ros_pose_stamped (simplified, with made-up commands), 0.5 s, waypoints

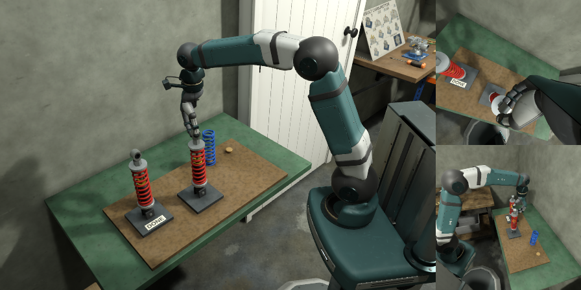R 457 -276 301, -16 58 -80, 21 -77 -60, 24, tips 16 27 124, 21 66 125, 4 65 125. Base. Camera 477 624 928, -8 -79 -60, -99 12 -2
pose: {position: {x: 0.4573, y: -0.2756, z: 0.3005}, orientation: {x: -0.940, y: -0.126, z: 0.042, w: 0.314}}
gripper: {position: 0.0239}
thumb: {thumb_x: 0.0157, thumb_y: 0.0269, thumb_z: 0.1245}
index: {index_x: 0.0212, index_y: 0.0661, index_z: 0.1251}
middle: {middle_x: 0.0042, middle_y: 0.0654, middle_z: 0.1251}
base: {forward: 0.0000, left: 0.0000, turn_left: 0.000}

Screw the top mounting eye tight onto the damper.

pose: {position: {x: 0.4524, y: -0.2774, z: 0.3005}, orientation: {x: -0.855, y: 0.411, z: -0.140, w: 0.284}}
gripper: {position: 0.0093}
thumb: {thumb_x: 0.0157, thumb_y: 0.0357, thumb_z: 0.1227}
index: {index_x: 0.0208, index_y: 0.0618, index_z: 0.1244}
middle: {middle_x: 0.0043, middle_y: 0.0625, middle_z: 0.1242}
